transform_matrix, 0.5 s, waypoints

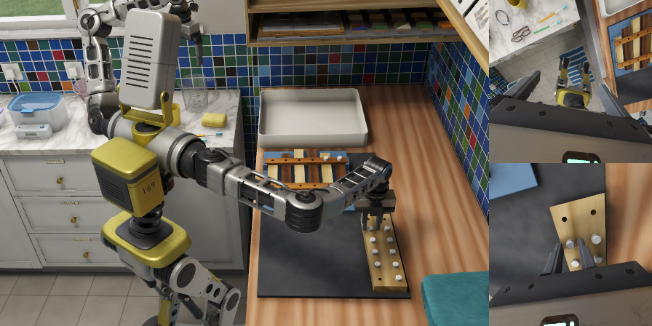R 326 -575 57, 0 0 -100, 57 -82 0, 28. L 322 111 427, 0 0 -100, 0 -100 0, 110. Base. Camera -727 -1005 1132, 61 52 -60, 62 -78 -6
right matrix: 0.819 0.574 0.003 0.326 0.574 -0.819 0.002 -0.575 0.003 0.000 -1.000 0.057; gripper: 0.028
left matrix: 1.000 0.000 -0.001 0.322 0.000 -1.000 0.000 0.111 -0.001 0.000 -1.000 0.427; gripper: 0.110
base: 0.000 0.000 0.000

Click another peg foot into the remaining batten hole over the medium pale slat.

right matrix: 0.824 0.567 0.002 0.326 0.567 -0.824 -0.003 -0.575 -0.001 0.004 -1.000 0.053; gripper: 0.000
left matrix: 1.000 0.000 -0.002 0.323 0.000 -1.000 0.000 0.110 -0.002 0.000 -1.000 0.427
